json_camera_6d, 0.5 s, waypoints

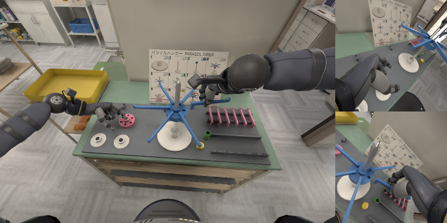R 134 -35 494, 0 62 78, -12 -78 62, 3, tips 15 37 124, 24 55 126, 7 55 125, -10 43 56, -22 42 51. L -209 45 587, 66 72 19, -43 58 -69, 38, tips 15 -10 124, 15 -83 126, 6 -44 74, -10 -40 66, -21 -39 60. Base. Head 0 51. Camera 628, 0 -63 -78
{"right": {"position": [0.134, -0.035, 0.494], "rotation": [-0.992, 0.099, -0.075, -0.125, -0.776, 0.618], "gripper": 0.003, "thumb": [0.015, 0.037, 0.124], "index": [0.024, 0.055, 0.126], "middle": [0.007, 0.055, 0.125], "ring": [-0.010, 0.043, 0.056], "little": [-0.022, 0.042, 0.051]}, "left": {"position": [-0.209, 0.045, 0.587], "rotation": [0.613, -0.380, -0.693, -0.427, 0.579, -0.695], "gripper": 0.038, "thumb": [0.015, -0.010, 0.124], "index": [0.015, -0.083, 0.126], "middle": [0.006, -0.044, 0.074], "ring": [-0.010, -0.040, 0.066], "little": [-0.021, -0.039, 0.060]}, "base": [0.000, 0.000, 0.000], "head": [-0.001, 0.888]}

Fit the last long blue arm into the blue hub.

{"right": {"position": [0.108, -0.029, 0.501], "rotation": [-0.994, -0.076, 0.081, 0.110, -0.793, 0.599], "gripper": 0.000, "thumb": [0.016, 0.051, 0.120], "index": [0.022, 0.046, 0.123], "middle": [0.006, 0.049, 0.123], "ring": [-0.010, 0.043, 0.056], "little": [-0.021, 0.042, 0.051]}, "left": {"position": [-0.209, 0.045, 0.587], "rotation": [0.613, -0.380, -0.693, -0.427, 0.578, -0.695], "gripper": 0.039, "thumb": [0.015, -0.010, 0.124], "index": [0.015, -0.083, 0.126], "middle": [0.007, -0.044, 0.074], "ring": [-0.010, -0.041, 0.066], "little": [-0.021, -0.039, 0.060]}, "base": [0.000, 0.000, 0.000], "head": [-0.001, 0.889]}
